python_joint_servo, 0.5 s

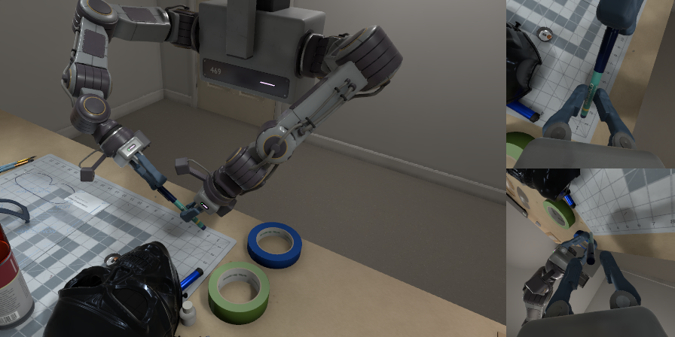R joints 103 18 56 77 12 -43 13, 449 20 136, -13 74 -66, -32 -66 -68, 27. L joints 114 30 33 99 3 -20 -91, 436 94 80, 13 -62 -77, -98 -21 1, 9. Torso joints 617. Base. Camera 876 452 558, -75 -38 -55, -49 87 7
right.servo_j([1.804, 0.307, 0.973, 1.336, 0.216, -0.742, 0.231])
right.gripper.move(0.027)
left.servo_j([1.992, 0.525, 0.581, 1.725, 0.049, -0.349, -1.583])
left.gripper.move(0.009)
torso.move(0.617)
base.move(0.000, 0.000, 0.000)

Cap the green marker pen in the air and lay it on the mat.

right.servo_j([1.908, 0.413, 0.953, 1.381, 0.245, -0.843, 0.220])
left.servo_j([2.041, 0.373, 0.584, 1.703, 0.322, -0.322, -1.349])
left.gripper.move(0.000)
